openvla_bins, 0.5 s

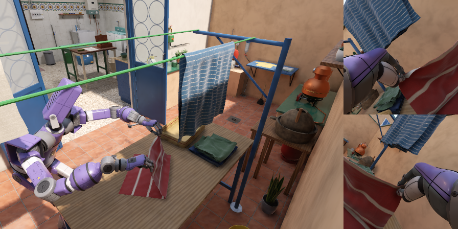R -118 285 1068, 62 59 52, 75 -65 -15, 0, tips 17 49 121, 23 56 125, 4 53 124, -12 51 122. L -88 137 1330, 57 81 14, -70 39 60, 0, tips 18 -48 121, 22 -58 126, 5 -51 123, -13 -50 121. Base. Camera 995, 4 -87 -50

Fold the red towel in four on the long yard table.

95 144 140 124 122 140 0 128 128 128 128 128 128 128 128 128 128 128 128 95 144 141 134 122 138 0 128 128 128 128 128 128 128 128 128 128 128 128 128 128 128
